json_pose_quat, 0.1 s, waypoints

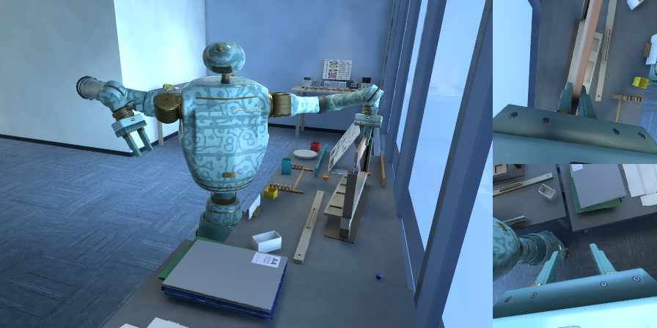R 325 -332 382, 25 40 -88, 84 -54 -1, 56. L 221 592 330, 24 -20 -95, -62 -78 0, 12. Base. Camera 1468 -247 744, -91 22 -35, 23 97 2
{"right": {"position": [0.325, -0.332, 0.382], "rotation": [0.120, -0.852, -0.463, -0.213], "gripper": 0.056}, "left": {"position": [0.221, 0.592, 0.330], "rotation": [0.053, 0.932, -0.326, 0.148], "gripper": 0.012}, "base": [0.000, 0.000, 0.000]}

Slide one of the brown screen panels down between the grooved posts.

{"right": {"position": [0.326, -0.332, 0.382]}, "left": {"position": [0.219, 0.593, 0.322], "rotation": [0.052, 0.933, -0.327, 0.143], "gripper": 0.000}, "base": [0.001, 0.000, 0.000]}
